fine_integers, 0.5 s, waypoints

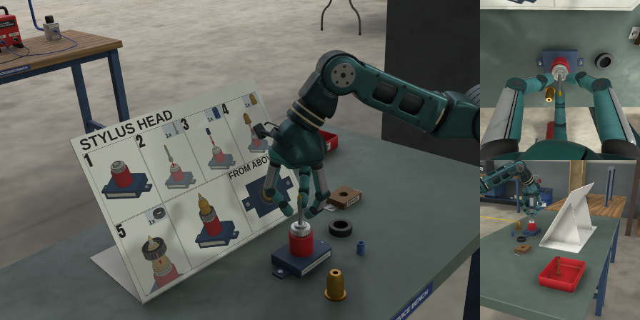R 475 402 975, 0 0 -100, -53 -85 0, 24, tips 0 -21 152, 17 10 152, -18 10 152. Camera -39 997 1448, 67 -60 -43, -69 -71 -8
47481,40187,97498,-30197,8597,87,2422,0,-2054,15204,1750,1010,15208,-1774,1024,15233

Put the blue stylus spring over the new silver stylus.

46554,39096,102317,-30190,8597,80,3180,0,-2438,15204,2090,1176,15211,-2118,1192,15234
